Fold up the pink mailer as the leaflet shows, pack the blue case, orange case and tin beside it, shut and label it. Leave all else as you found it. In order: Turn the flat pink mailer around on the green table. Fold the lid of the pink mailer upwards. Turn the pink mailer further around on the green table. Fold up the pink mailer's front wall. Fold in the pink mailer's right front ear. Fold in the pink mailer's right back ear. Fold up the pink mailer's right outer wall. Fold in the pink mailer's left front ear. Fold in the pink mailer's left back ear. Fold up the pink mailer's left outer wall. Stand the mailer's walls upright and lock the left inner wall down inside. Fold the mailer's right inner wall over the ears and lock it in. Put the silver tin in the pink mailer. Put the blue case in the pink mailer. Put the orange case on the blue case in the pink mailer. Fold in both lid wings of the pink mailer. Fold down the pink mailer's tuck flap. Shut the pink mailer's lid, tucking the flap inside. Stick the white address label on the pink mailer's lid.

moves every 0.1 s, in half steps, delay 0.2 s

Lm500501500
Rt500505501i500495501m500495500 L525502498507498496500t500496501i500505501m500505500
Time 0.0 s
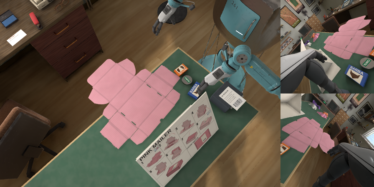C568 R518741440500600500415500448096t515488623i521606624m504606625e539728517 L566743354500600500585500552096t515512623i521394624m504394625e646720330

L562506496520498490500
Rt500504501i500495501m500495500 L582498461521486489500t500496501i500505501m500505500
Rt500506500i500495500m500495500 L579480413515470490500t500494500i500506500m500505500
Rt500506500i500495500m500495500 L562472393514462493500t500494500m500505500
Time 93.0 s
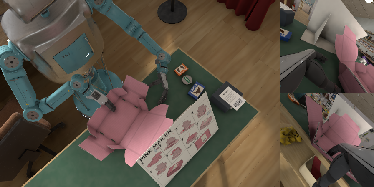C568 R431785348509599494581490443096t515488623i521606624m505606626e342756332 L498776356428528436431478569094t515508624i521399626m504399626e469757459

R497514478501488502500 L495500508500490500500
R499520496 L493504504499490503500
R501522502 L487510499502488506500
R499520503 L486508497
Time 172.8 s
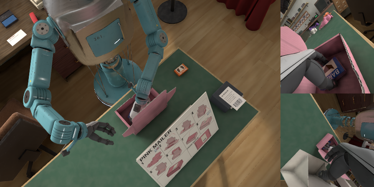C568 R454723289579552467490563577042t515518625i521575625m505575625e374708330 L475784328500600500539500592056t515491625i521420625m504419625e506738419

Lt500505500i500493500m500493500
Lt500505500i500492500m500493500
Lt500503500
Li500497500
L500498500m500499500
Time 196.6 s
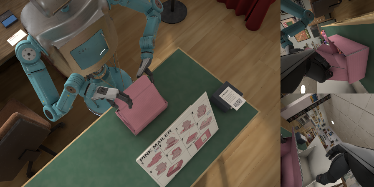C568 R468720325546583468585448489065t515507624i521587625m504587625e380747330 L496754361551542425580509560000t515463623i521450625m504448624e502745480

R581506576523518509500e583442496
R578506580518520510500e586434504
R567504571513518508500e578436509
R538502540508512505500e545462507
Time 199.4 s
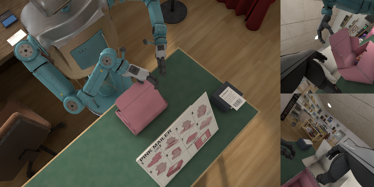C568 R495724350534593484584462460064t515507624i521587625m504587625e409731333 L511755381501571429486570570096t515511623i522394624m504394625e494738503

L517516467495480577500
L514522467498480578500
L513526465501480575500
L509530466504478576500
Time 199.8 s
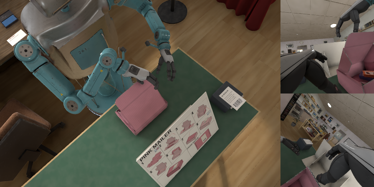C568 R495724350534593484584463460064t515507624i521587625m504587625e409731333 L513757376478562425447557562096t515512623i522394624m504394626e485751493

L505530471506478568500
L502526477506480553500
L500520481506484542500
L501518483505484537500
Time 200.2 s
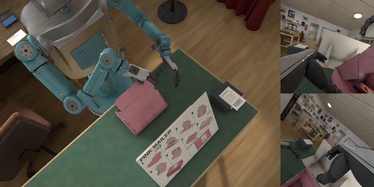C568 R495724350534593484584463460064t515507624i521587625m504587625e409731333 L515761369459545421417517553096t515512623i522394624m504394626e477761479

Rt500499500 L500514488504488528500
hold
hold
hold
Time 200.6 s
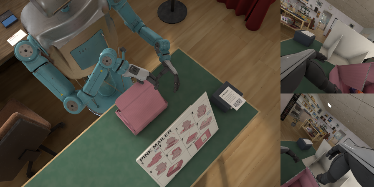C568 R495724350534593484584462460064t515507624i521587625m504587625e409731333 L515766365456534417410486542096t515512623i522394624m504394626e471764472

L500500500
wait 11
Rt501498500
hold
hold
hold
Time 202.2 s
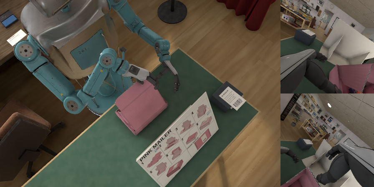C568 R495724350534593484584462460065t515507624i521587625m504587625e409731333 L515766364456534417410485541096t515512623i522394624m504394626e471764471

hold
hold
Rt500499500
hold
hold
hold
hold
hold
hold
hold
hold
hold
hold
Rt500500499
hold
hold
Rt500500501
Rt500500501
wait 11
Rt500499500
hold
hold
hold
hold
Rt500499499 L493488493500502500500
L483478485
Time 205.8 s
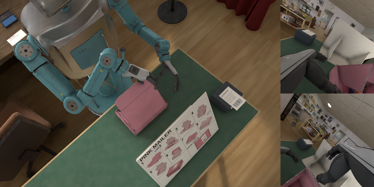C568 R495724350534593484584463460064t515507625i521587625m504587625e409731333 L515766364456534417410485541096t515512623i522394624m504394626e471764471

L475484476
L473496473
L473502473
L474504474e491504487
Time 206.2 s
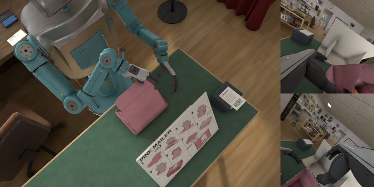C568 R495724350534593484584462460064t515507624i521587625m504587625e409731333 L512763362456534417410485542096t515512623i522394624m504394626e470765469

Rt500499501 L479514483e504498502
L490526495e506496513
L496532501500502500500
R500502500t500499500 L498530501500504500500
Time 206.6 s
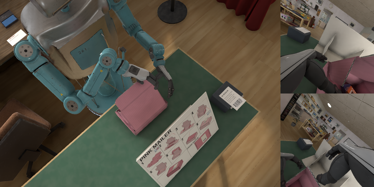C568 R495724350534593484584462460065t515507624i521587625m504587625e409731333 L506765357456534417410485542096t515512623i522394624m504394626e468765466

L500520500
hold
hold
hold
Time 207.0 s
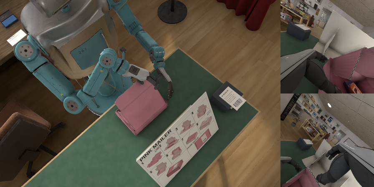C568 R495724350534593484584463460065t515507624i521587625m504587625e409731333 L506770357454534418411486544096t515512623i522394624m504394626e469765468

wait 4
R503500498502502503500e505490497 L517500475501504502500
R507500496504504507500e510482493 L532500450502510503500
L527502449502522503500
Rt501500500 L511504466502530503500
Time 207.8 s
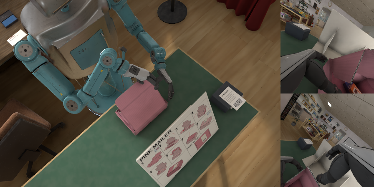C568 R495724350532593484584464459065t515507624i521587625m504587625e409730333 L508770353452534419412485545096t515512623i522394624m504394626e471765467

L499506479501536502500
R498500501t501500500 L494510483501534502500
R489512509498500497500e490504492 L497508488500522500500t501499501
R478524521496500493500t501499500e478514493 L499504496
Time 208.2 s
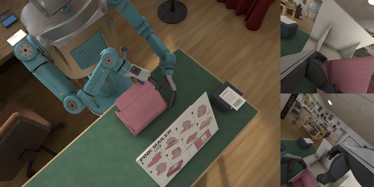C568 R495724349531594485584466458064t515508624i521587625m504587625e410729332 L509771347437534430423482561096t515513622i522394624m504394626e486760460

R473534527493500490500e473528499
R474542529495500489500t501496500e469538504 Lt499495501
R479550523495500489500t501494500 Lt500494502
R485554514494500487500t501492500 L502500499500500500500t500494502
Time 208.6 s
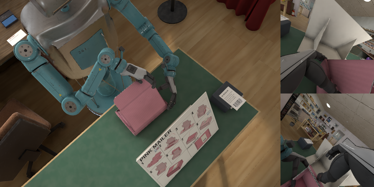C568 R491728353536591482582459459060t514512624i521587625m504587625e406731332 L508772346431534437429482568096t516516622i522394624m504394626e489758457

R494554506494500487500t502491500 L499500498500504500500t499494502
R501552497494500487500t502489500 L497500499500508500500t499493502
R508548487495500489500t502489500 L498498504504510502500t499493502
R514540481495500492500 L499496506506510506500t499494501
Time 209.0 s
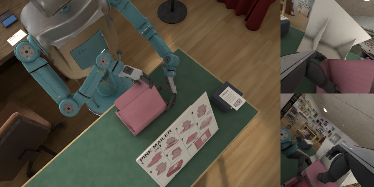C568 R489737356544587478578451461061t515511624i521587625m504587625e399739332 L508772346429534438430482570096t515514622i522394624m504394626e489758457

R512526485 L501496504
hold
Rt499500500 Li499502501
Rt499502500
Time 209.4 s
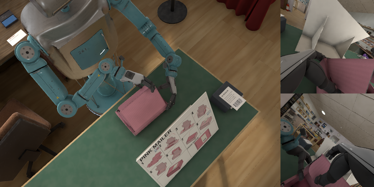C568 R491743353548584476575446462070t517501624i521587625m504587625e394742332 L507771347425534443435479573096t515508624i522393624m504394626e492756456

Rt498503500 L501500502t501500499i499503501
Rt498504500 Li500504502
Rt498504500 Li500505502
R501500497499500498500t498505500 Lt501500501
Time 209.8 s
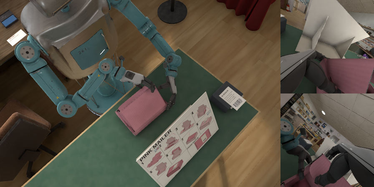C568 R491743353548584476575446462070t516502624i521587625m504587625e394743332 L508771347426534442434479572096t515507624i521392623m504394626e492756456

Rt498505500 Lt500500501
Rt498505500
Rt498505500
Rt498505500 Lt500499500i500504502
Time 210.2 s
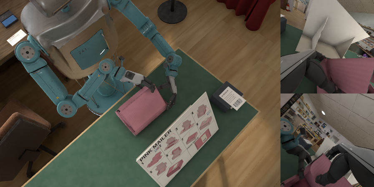C568 R491743353548584476575446462067t515505624i521587625m504587625e394743332 L508771347425534443435479573096t516508624i521393624m504394626e492756456

Rt499505501
Lt500500499
Lt499503500i500503501
Lt499505500
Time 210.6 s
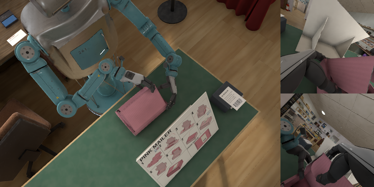C568 R491743353548584476575446462065t515507624i521587625m504587625e394743332 L508771347425534443435479573096t516507624i521395624m504394626e492756456

hold
hold
hold
R500504500t500503499i500494500m500495500
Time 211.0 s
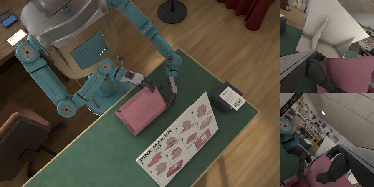C568 R491743353548584476575446462064t515508625i521587625m504587625e394743332 L508771347425534443435479573096t516512623i521395624m504394626e492756456

R498506501t500507499m500490500 L500500500502502499500
R497508502t500509500i500494501m500495500 L506500498506516501500i500502500
R497508499t501505500i500499500m500495500 L513500498507528503500
R503512493499502498500t500504500m500497500e495500496 L519498500508534505500t499501500
R507516486498504497500t500504500i500501500m500499500 L517496501508534505500i500498500
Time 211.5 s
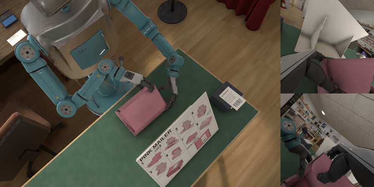C568 R490744353549584476575446462055t515512624i521584626m504580625e393743333 L508771347421535449440477577096t516512623i521397625m504394626e494755454

R506524487499504498500t500505500 L512496500504522502500i500497500
R499528496t500501500i500499500m500499500
R495536503t500510499i500490500m500495499
R494544506502500503500t500513498i499488499m500493499
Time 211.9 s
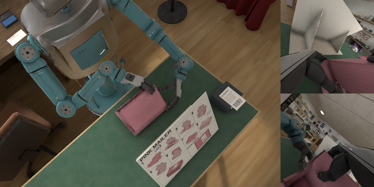C568 R491747352549583474574444461052t515515624i521585625m504578625e392744333 L511770348412534466456473585096t515513623i521394624m504394626e501748445

R494550506504500507500t500510499i499493500m500495499
R494552506504500509500t500509499i500494500m500496500
R496550505506500513500i500495500e496504505
R498546504507502514500e502500503
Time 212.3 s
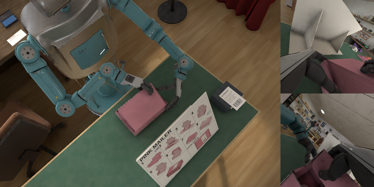C568 R490754353548584475574446461044t516518624i521579625m504575624e390747334 L511770348412534466456473586096t515513623i521395625m504394626e501748445

R500532500505502511500t499504499i500501500m501498500e504500502
Rt499503499
hold
Ri500499500m500498500
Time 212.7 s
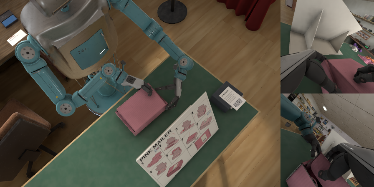C568 R489760355543587477577451459042t516518624i521576625m504575625e390747335 L511770348412534466456473586096t515513623i521395625m504394626e501748445

Ri500499500
hold
R501512497502498506500
R499518498504498509500
R499522498505498511500
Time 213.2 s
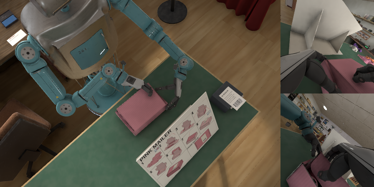C568 R489761355543588478577452459046t517516624i521578625m504576625e390747335 L511770348412534466456473586096t515513623i521395625m504394626e501748445

R500524500505498511500
R501522497504500509500
R502516496504500507500
R502512496
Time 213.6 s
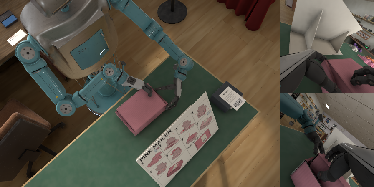C568 R488763355539590480580456459047t517515624i521577625m504576624e390747335 L511770348412534466456473586096t515513623i521395625m504394626e501748445

hold
hold
R494506499509500518500
R488502503516502532500t499503500i500503500m500501501
R489506505519502540500t498496500i500506500m500506501
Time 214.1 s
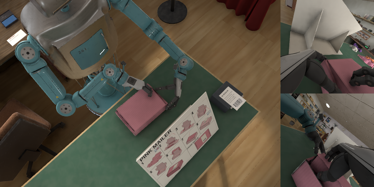C568 R488763355538590481580457459047t517514624i521577625m504576624e390747335 L511770348412534466456473586096t515513623i521395625m504394626e501748445

R492514503519500540500t498493500i500507500m500507500
R497518499520500537500t498493500i500506500m500505500
R502516499518500536500m499504500
R504514499516500532500t500498500i500501500
